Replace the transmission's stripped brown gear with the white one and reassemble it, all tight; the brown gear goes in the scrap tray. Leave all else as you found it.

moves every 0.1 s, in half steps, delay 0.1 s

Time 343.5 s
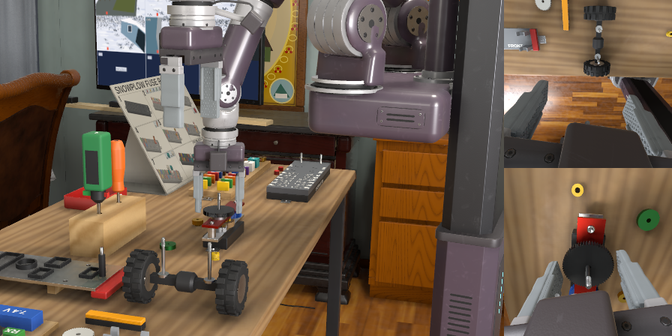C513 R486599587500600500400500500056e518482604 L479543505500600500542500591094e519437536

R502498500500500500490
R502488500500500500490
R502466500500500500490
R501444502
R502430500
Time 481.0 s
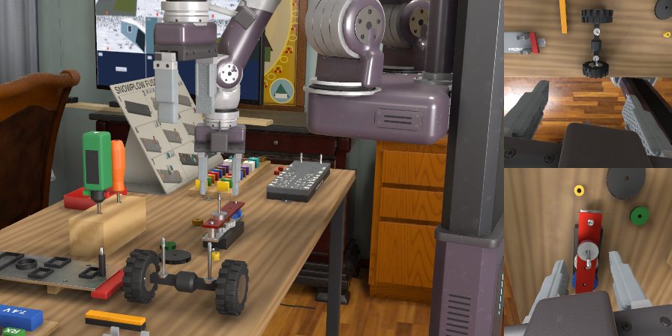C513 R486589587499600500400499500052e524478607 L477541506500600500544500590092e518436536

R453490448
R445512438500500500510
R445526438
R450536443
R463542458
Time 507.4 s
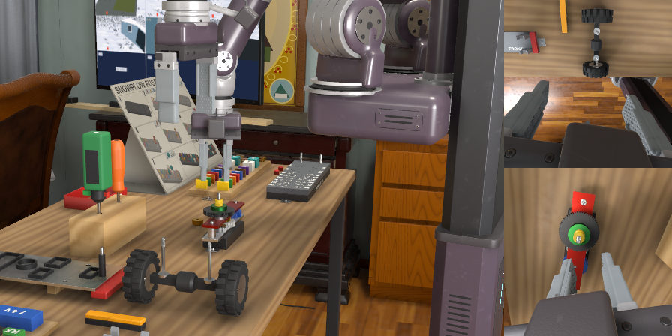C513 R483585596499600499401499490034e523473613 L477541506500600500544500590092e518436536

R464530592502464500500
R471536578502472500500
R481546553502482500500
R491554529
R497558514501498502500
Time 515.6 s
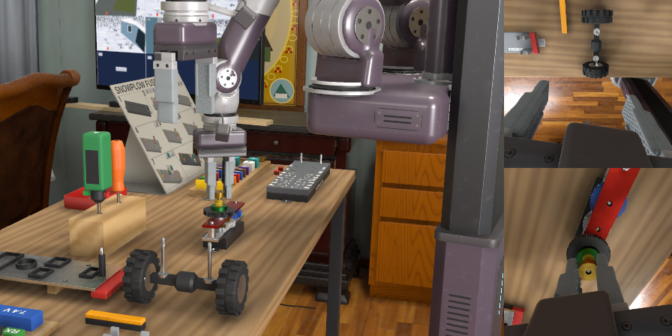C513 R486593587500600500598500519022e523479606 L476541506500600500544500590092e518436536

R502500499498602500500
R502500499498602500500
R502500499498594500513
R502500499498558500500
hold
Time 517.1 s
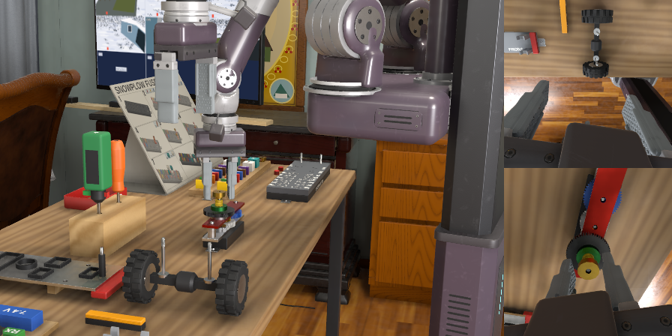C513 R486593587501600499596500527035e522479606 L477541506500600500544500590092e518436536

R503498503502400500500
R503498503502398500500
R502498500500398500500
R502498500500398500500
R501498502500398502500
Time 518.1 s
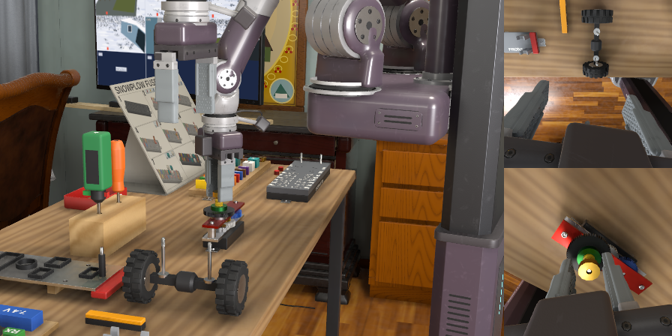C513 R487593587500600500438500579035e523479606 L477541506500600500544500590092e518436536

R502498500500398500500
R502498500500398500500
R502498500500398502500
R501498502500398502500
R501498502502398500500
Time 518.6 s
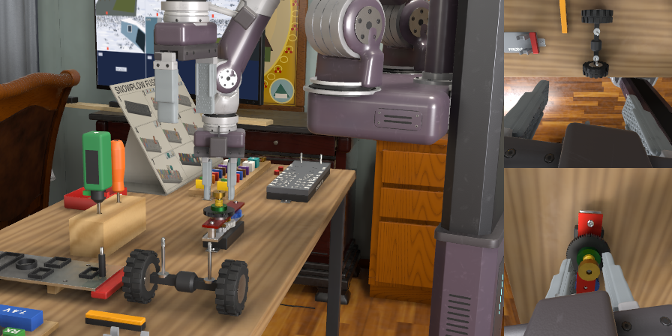C513 R487593587500600500400500492035e523479607 L477541506500600500544500590092e518436536

R502498500502400500500
R502498500500400502500
R502500500500398502500
R502500500500398502500
R502498500500406500500
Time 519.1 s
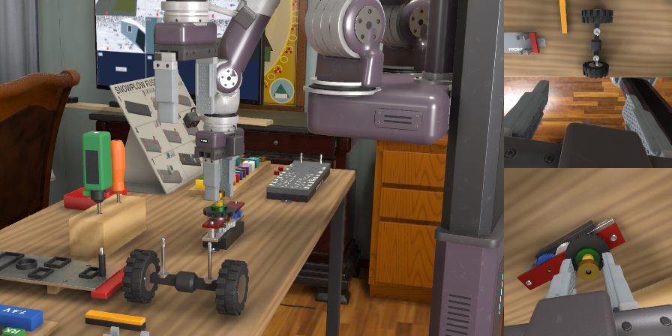C513 R487593587500600500451500413035e523479606 L477541506500600500544500590092e518436536

R501498502500442500500
hold
hold
hold
R502498500500500500465
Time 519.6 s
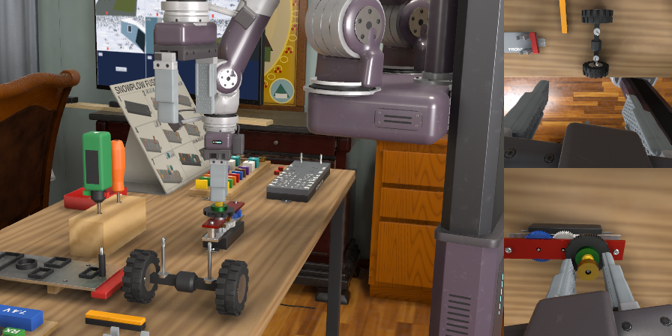C513 R486593587500600499494499400035e523479607 L477541506500600500544500590092e518436536

hold
hold
hold
R502498500500524502500
R502498500500566500500
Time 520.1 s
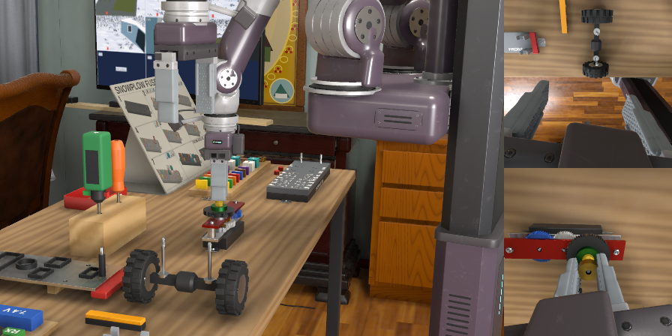C513 R487593587500600500492500400022e523479606 L477541506500600500544500590092e518436536

R502498500498592500500
R502498500498600500500
R502498500500602500500
R502498500500602500500
R502498500498602500500
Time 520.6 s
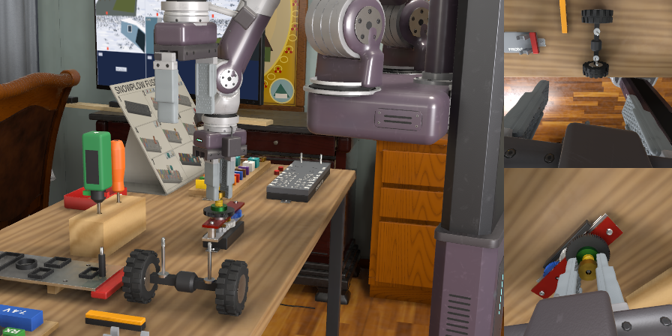C513 R487593587500600500417500444022e523479606 L477541506500600500544500590092e518436536

R502498500498602500500
R502498500498602500500
R502498500498602500500
R502498500498602500500
R504498501498602500500
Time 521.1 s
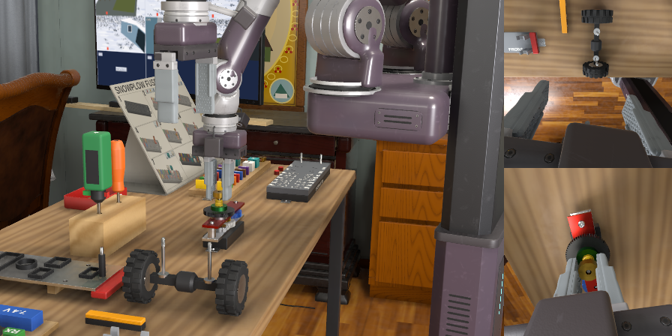C513 R486593587500600500407500537022e523479606 L477541506500600500544500590092e518436536

R504498501498602500500
R504498501499602498500
R504498501498602500500
R504498501498602500500
R504500501498602500500
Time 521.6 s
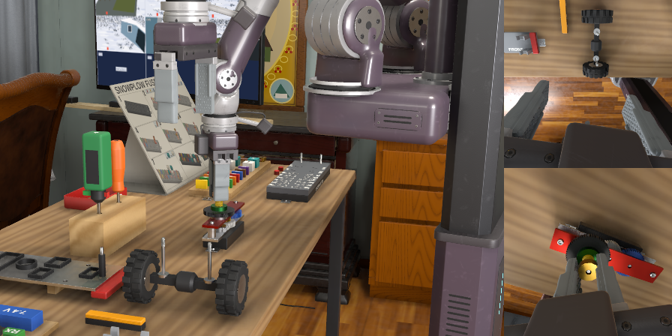C513 R486593587500600500480500598022e522479606 L476541506500600500544500590092e518436536

R504500501498602500500
R504500499498600500500
R504500499498602500500e505506503 Le499500496
R504500499498602500500
R504500499498602500500
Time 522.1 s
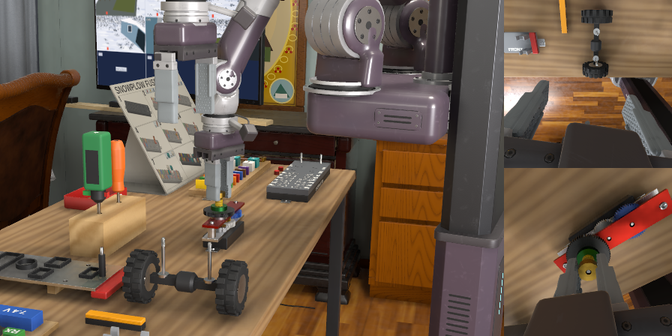C513 R486593587500600500570499571022e523479606 L477541507501600500544500590092e518436536

R502500499498602500500
R502500499498602500500
R502500499498602500500
R502500499498602501500
R502500499498602501500
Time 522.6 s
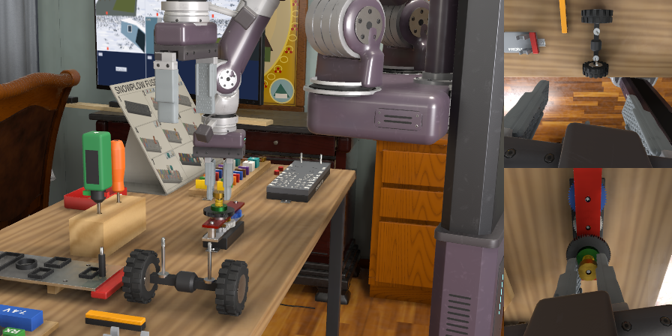C513 R487593587500600500598500481022e523479606 L477541506500600500544500590092e518436536

R502500499498602500500
R502500499498578500513
R502500499498536500500
hold
hold
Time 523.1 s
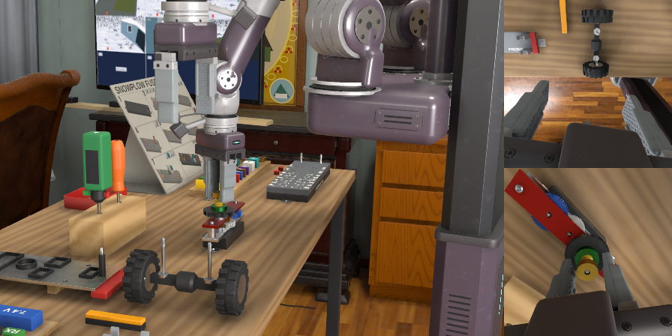C513 R487593587500600500566500425035e523479606 L477541506500600500544500590092e518436536

R501498502500476502500
R501498502500434502500
R502498500500408500500
R502498500500400500500
R501498502500398502500
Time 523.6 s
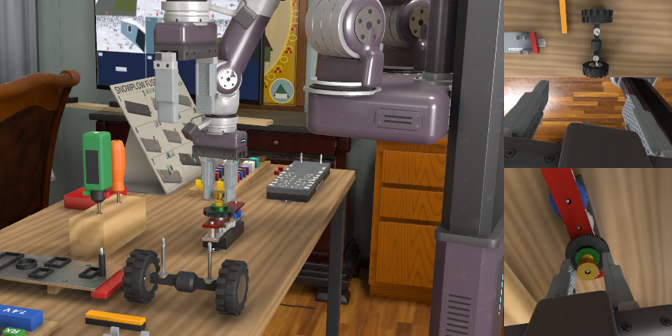C513 R487593587500600499595500468035e523479606 L477541506500600500544500590092e518435536

R501498502500398502500
R502498500500398500500
R502498500502398500500
R502498500501398502500
R502500500500398500500
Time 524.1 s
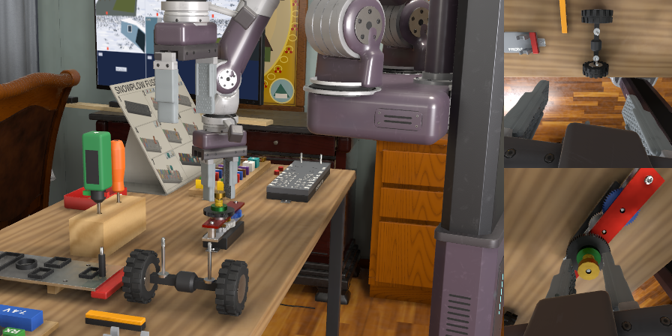C513 R487593587500600500579500562035e523479606 L477541506500600500544500590092e518435536

R501500502500398500500
R501498502500398500500
R503498503500398500500
R502498500500400502500
R502498500500400502500
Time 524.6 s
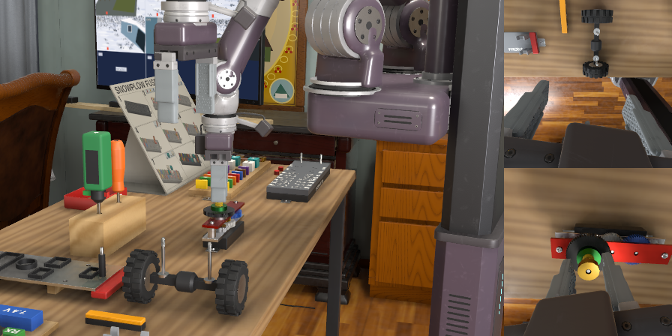C513 R487593587501600500492501600035e522479606 L477541506500600500544500590092e518435536

R502498500502398500500
R501498502502398500500
R502500500500398502500
R502500500500398502500
R501498502500400500500
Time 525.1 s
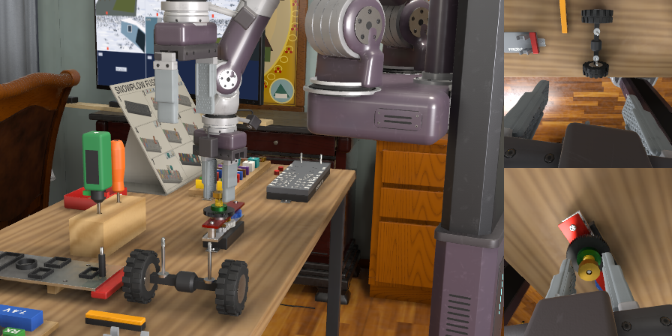C513 R487593587500600500408500540035e523479606 L477541506500600500544500590092e518435536

R501498502500400500500
R502498500500398502500
R502498500501398502500
R502498500501398502500
R502498500500398500500
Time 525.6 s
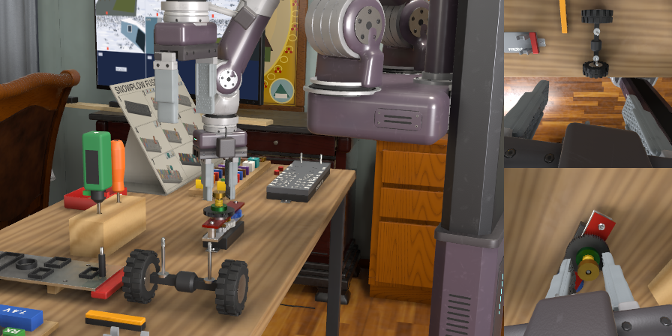C513 R486593587500600500411500455035e523479606 L477541506500600500544500590092e518435536

R502498500500400500500
R501500502500400502500
R501500502500398502500
R504498501500422500500
R504498501500464500500
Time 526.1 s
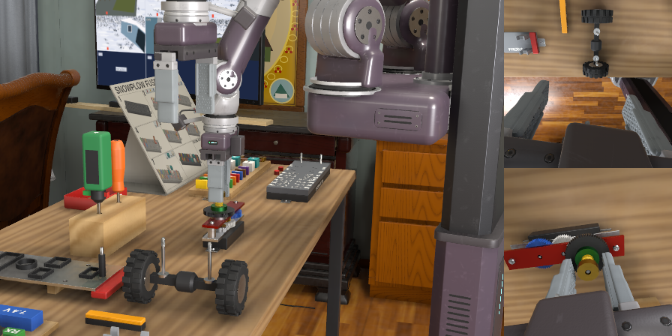C513 R486593587500600499485499401035e522479606 L477541506500600500544500590092e518435536

hold
hold
R501498502500500500465
hold
hold
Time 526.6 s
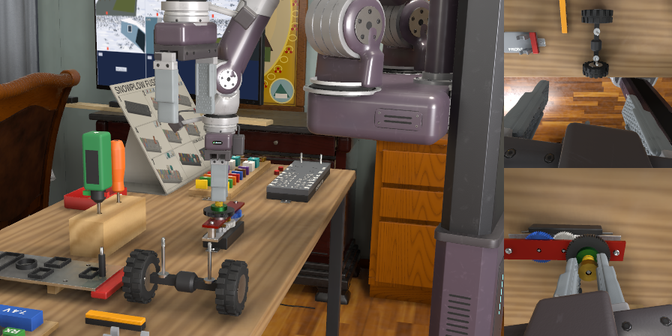C513 R487593587500600500495500400022e522479606 L477541506500600500544500590092e518435536

hold
R500498500500508502500
R500498500500544500500
R500498500500582500500
R500498500500598500500
R500498500500602500500
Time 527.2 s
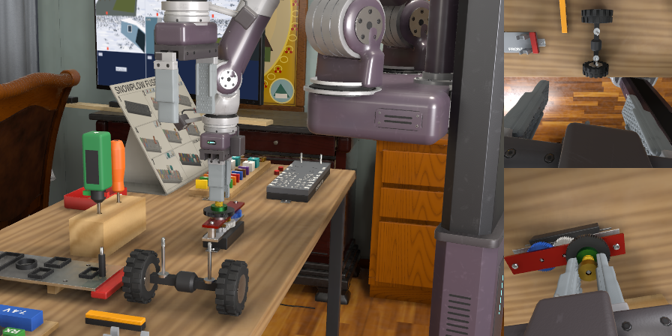C513 R487593587500600500454500411022e522479606 L477541506500600500544500590092e518435536

R502498500500604500500
R501498502498602500500
R501498502498602500500e505506503 Le498498500
R501498502500602500500
R501498502500602500500
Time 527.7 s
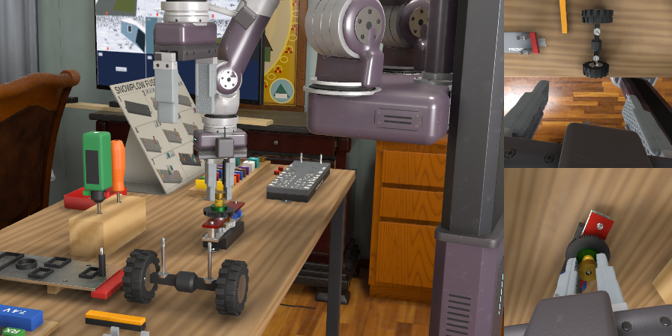C513 R487593587500600500402500480022e523479606 L476541506500600500544500590092e518435536

R501498502498602500500
R504498501498602500500
R504498501499602498500
R504498501499602498500
R504500501499602498500
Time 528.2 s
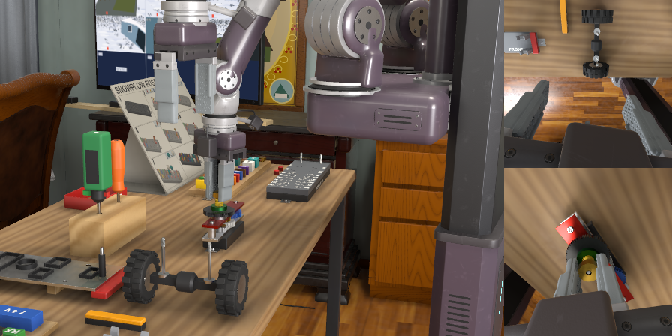C513 R486593587500600500436500577022e523479606 L476541506500600500544500590092e518435536

R504500501498602500500
R504500501498602500500
R504500501498602500500
R504500499498600500500
R504500499498600500500
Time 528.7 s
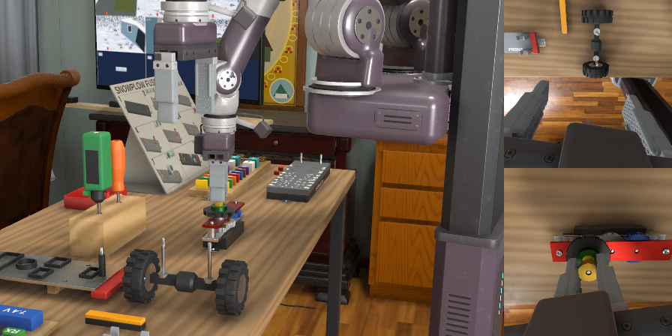C513 R486593587500600500519500598022e523479606 L476541506500600500544500590092e518435536

R504500499498602500500
R504500499498602500500
R504500499498602500500
R504500499496602499500
R502500499496600499500
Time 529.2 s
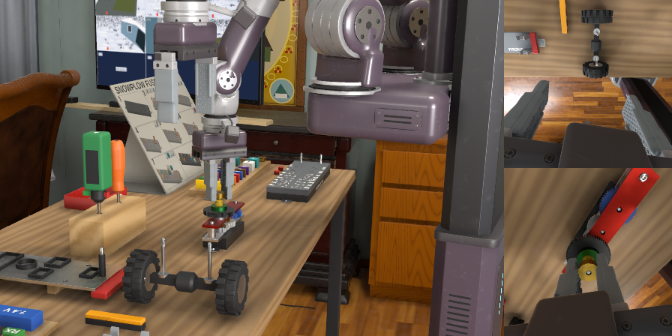C513 R486593587500600501592500538022e523479606 L476541506500600500544500590092e518435536

R502500499498602500500
R502500499500602500500
R502500499498602500500
R502500499498594500513
R502500499500558500500
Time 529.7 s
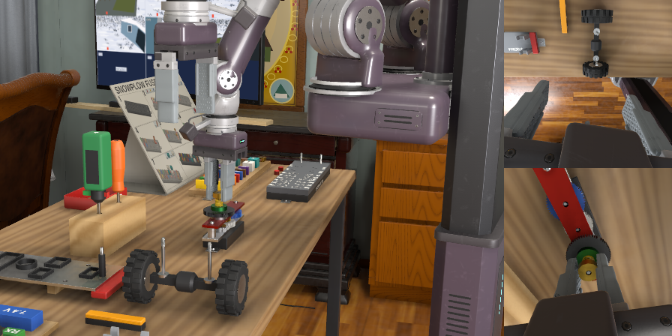C513 R487593587500600500578500437022e522479606 L477541506500600500544500590092e518435536

R502500500500520500500
R502498500
R502498500498492500500
R501498502500456500500
R501498502500416500500
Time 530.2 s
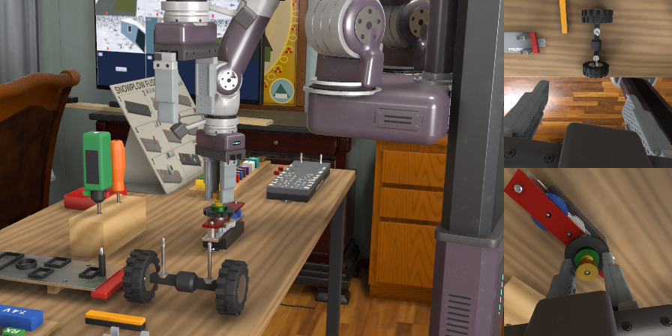C513 R487593587500600499568500426035e522479606 L477541506500600500544500590092e518435536

R502498500500400502500
R502498500500400502500
R502498500500398500500
R501498502500398500500
R501500502500398500500
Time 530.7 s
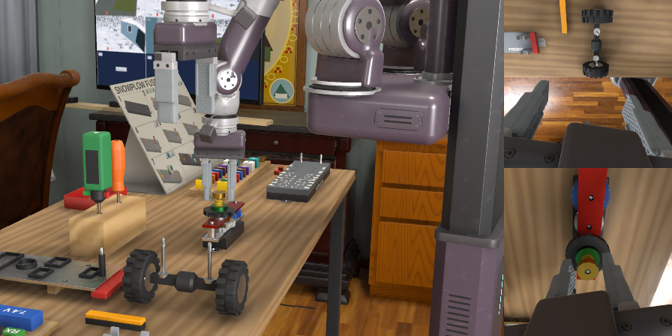C513 R487593587500600499600500507035e522479606 L477541506500600500544500590092e518435536

R502500500500398502500
R502498500500398502500
R502498500502398500500
R501498502502400500500
R501498502500400500500
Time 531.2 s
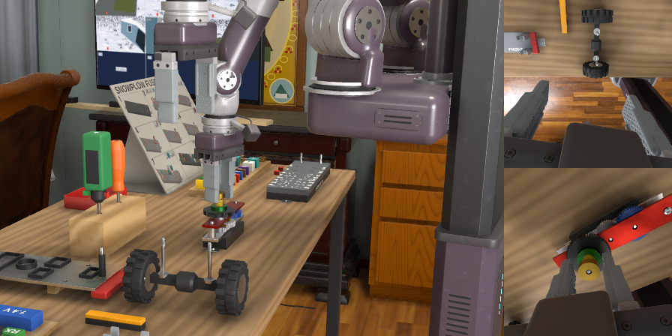C513 R487593587500600500540500591035e522479606 L477541506500600500544500590092e518435536

R502498500500398502500
R502498500500398502500
R504498501500398500500
R503500503500398500500
R501500502502398500500
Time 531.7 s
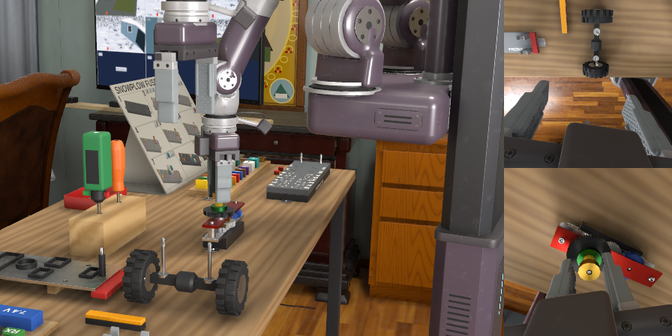C513 R487593587500600500455501589035e522479606 L477541506500600500544500590092e518435536

R502498500501398502500
R502498500500398502500
R502498500500400500500e505506503 Le498498500
R501498502500400500500
R501498502500398502500
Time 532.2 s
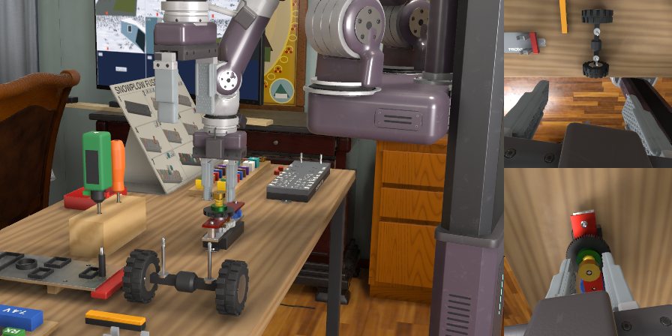C513 R487593587500600500401500512035e523480606 L477541506500600500544500590092e518435536

R502498500500398502500
R502498500501398502500
R502498500501398502500
R502498500500398500500
R502498500500400500500
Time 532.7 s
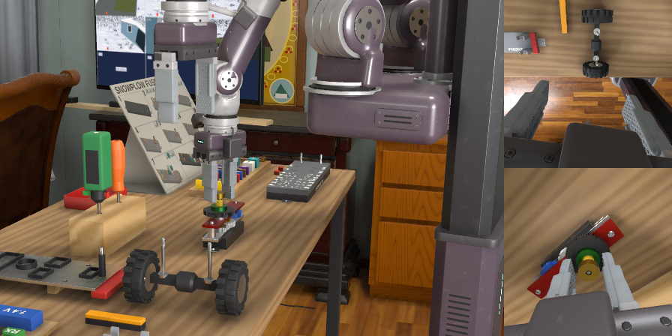C513 R487593587500600500435500424035e523480606 L477541506500600500544500590092e518435536

R500498502500406502500
R501498502500442502500
R502500500500480500500
hold
R502498500
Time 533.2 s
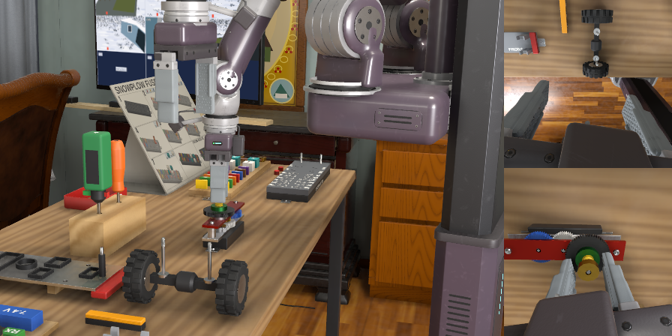C513 R487593587500600500495500400035e523480606 L477541506500600500544500590092e518435536

R501498502500502500465
hold
hold
R502498500
R502498500500506502500
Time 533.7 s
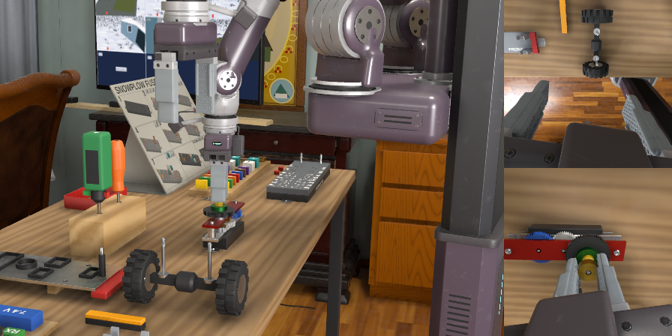C513 R487593587500600500494500400023e523480607 L477541506500600500544500590092e518435536

R502498500500544500500
R502498500498582500500
R502498500498598500500
R502498500500602500500
R502498500500602500500
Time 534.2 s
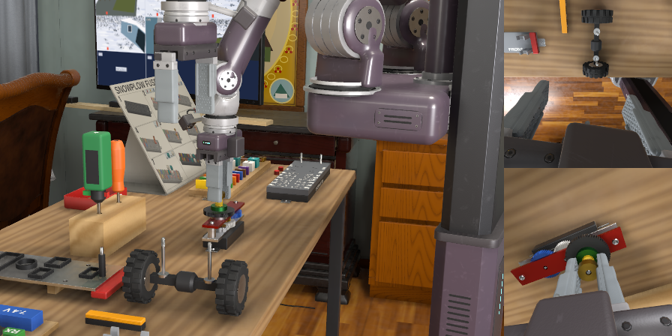C513 R487593587500600500445500416023e523480606 L477541506500600500544500590092e518435536

R502498500498602500500
R502498500498602500500
R502498500500602500500
R502498500500600498500
R502498500499602498500
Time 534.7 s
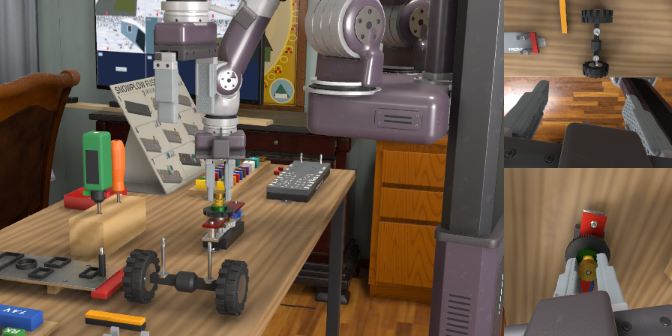C513 R486593587500600500400500500023e523479606 L477541506500600500544500590092e518435536

R502498500498602500500
R502498500498602500500
R504498501498602500500
R504498501498602500500
R504498501499602498500
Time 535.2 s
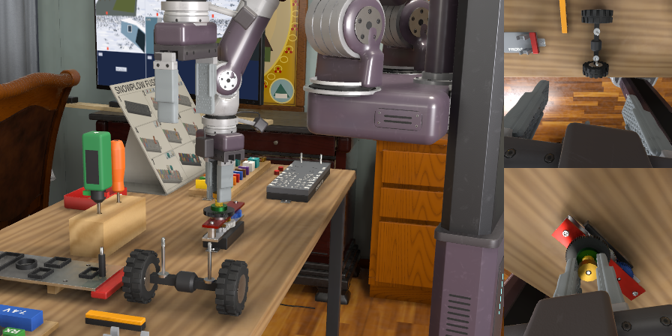C513 R486594587500600500444500583023e522479606 L477541506500600500544500590092e518435536

R504498501499602498500
R502498500500602500500
R502498500500602500500
R502500500498600500500
R502500500498600500500
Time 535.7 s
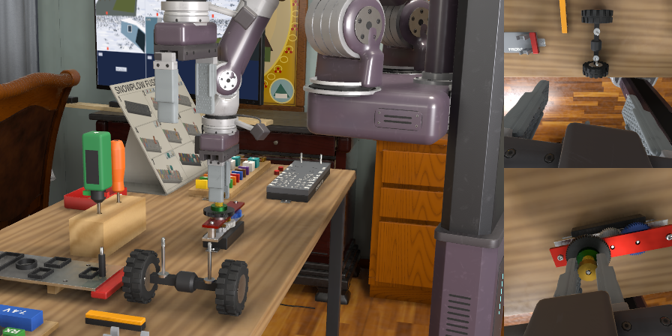C513 R486594587500600500538500592022e522479606 L477541506500600500544500590092e518435536

R502500500498602500500
R502500500498602500500
R502500500498602500500
R502500500499602498500
R502500500499602498500
